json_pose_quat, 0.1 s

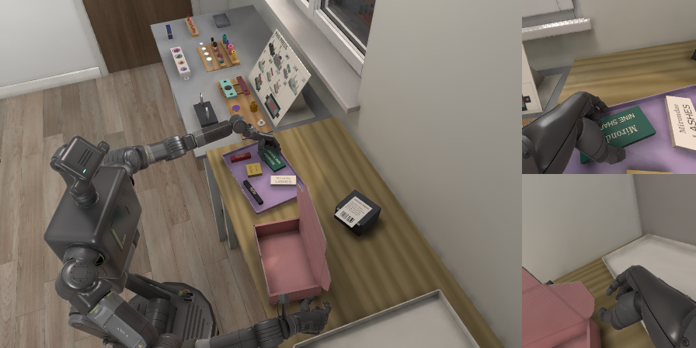R 703 -173 1085, 22 81 -55, 97 -26 0, 14, tips 15 26 124, 15 67 125, 7 43 74, -10 40 66, -22 39 59. L 515 596 922, 27 -38 -88, -81 -59 0, 51, tips 15 -2 124, 15 -92 126, 6 -43 74, -10 -41 66, -21 -39 60. Base. Camera 590 -699 2304, -6 65 -76, 100 7 -2
{"right": {"position": [0.703, -0.173, 1.085], "rotation": [0.289, -0.697, -0.537, -0.378], "gripper": 0.014, "thumb": [0.015, 0.026, 0.124], "index": [0.015, 0.067, 0.125], "middle": [0.007, 0.043, 0.074], "ring": [-0.010, 0.040, 0.066], "little": [-0.022, 0.039, 0.059]}, "left": {"position": [0.515, 0.596, 0.922], "rotation": [0.111, 0.864, -0.441, 0.216], "gripper": 0.051, "thumb": [0.015, -0.002, 0.124], "index": [0.015, -0.092, 0.126], "middle": [0.006, -0.043, 0.074], "ring": [-0.010, -0.041, 0.066], "little": [-0.021, -0.039, 0.060]}, "base": [0.000, 0.000, 0.000]}

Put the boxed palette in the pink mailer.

{"right": {"index": [0.015, 0.068, 0.125], "little": [-0.021, 0.039, 0.059]}, "left": {"position": [0.515, 0.596, 0.912], "rotation": [0.111, 0.864, -0.441, 0.215], "middle": [0.006, -0.043, 0.075]}}
